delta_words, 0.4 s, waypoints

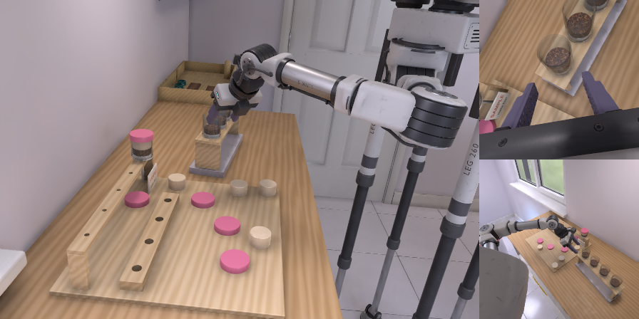R -19 336 985, -33 77 54, 86 2 50, 61. Base. Camera 515, 3 42 91, 100 -7 0

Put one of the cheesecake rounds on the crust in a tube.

R right 42 down 66 near 72 tipnear 28 cw 3 tipright 16 B500500500
